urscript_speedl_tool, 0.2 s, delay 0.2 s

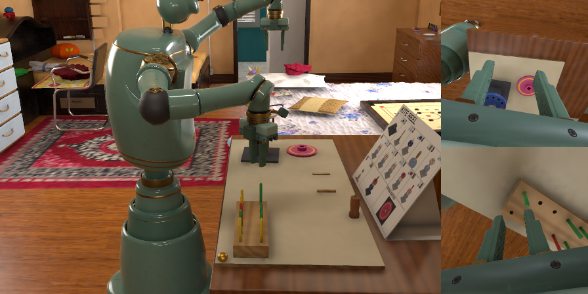R 95 552 1350, -1 100 0, 66 0 -75, 26. L 217 356 2110, 1 100 0, 98 -1 -18, 52. Base. Camera 730, -1 35 94, 100 3 0

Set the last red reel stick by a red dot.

speedl(in_tool([-0.211, 0.112, 0.037, 0.00, 0.00, 0.00]), a=5) # right
rq_move(196) # right
speedl(in_tool([0.000, 0.000, 0.000, 0.00, 0.00, 0.00]), a=5) # left
rq_move(135) # left
set_base([0.000, 0.000, 0.00])
